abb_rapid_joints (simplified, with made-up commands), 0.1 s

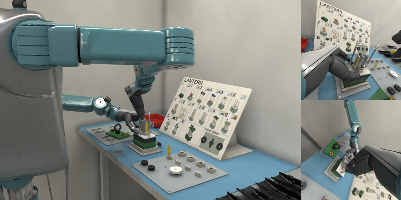R joints 95 24 -105 103 75 -37 -7, 457 23 164, 26 -1 -97, 4 100 0, 0, tips 14 39 125, 17 50 125, 6 44 72. L joints 24 37 -39 91 83 -24 20, 506 101 72, 1 -86 -52, -100 2 -5, 19, tips 17 -21 124, 16 -67 125, 6 -44 66. Torso joints 342. Base. Camera -88 -911 455, 52 83 -21, 85 -53 1
T_ROB_R: MoveAbsJ [95.1,24.2,-104.7,103.3,74.6,-37.3,-6.5], v10, fine, tool0;
T_ROB_R: g_MoveTo 0.0;
T_ROB_R: Set_thumb [14.0,39.1,124.8];
T_ROB_R: Set_index [17.3,50.3,125.2];
T_ROB_R: Set_middle [6.4,43.7,72.3];
T_ROB_L: MoveAbsJ [24.1,36.5,-39.2,91.1,83.2,-23.7,20.0], v10, fine, tool0;
T_ROB_L: g_MoveTo 19.3;
T_ROB_L: Set_thumb [17.4,-21.3,124.4];
T_ROB_L: Set_index [16.0,-67.4,124.7];
T_ROB_L: Set_middle [6.4,-43.9,66.3];
Set_torso [342.0];
Set_base [0.0,0.0,0.0];

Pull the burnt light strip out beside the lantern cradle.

T_ROB_R: MoveAbsJ [95.1,24.2,-104.7,103.2,74.8,-37.2,-6.7], v10, fine, tool0;
T_ROB_R: g_MoveTo 0.1;
T_ROB_R: Set_thumb [14.4,42.3,123.9];
T_ROB_R: Set_index [17.1,51.6,125.3];
T_ROB_R: Set_middle [6.5,43.6,73.0];
T_ROB_L: MoveAbsJ [24.2,36.4,-39.3,90.6,83.2,-23.7,19.7], v20, fine, tool0;
T_ROB_L: g_MoveTo 18.8;
T_ROB_L: Set_thumb [15.4,-23.3,124.3];
T_ROB_L: Set_index [15.1,-69.8,124.8];
T_ROB_L: Set_middle [6.4,-43.9,69.9];
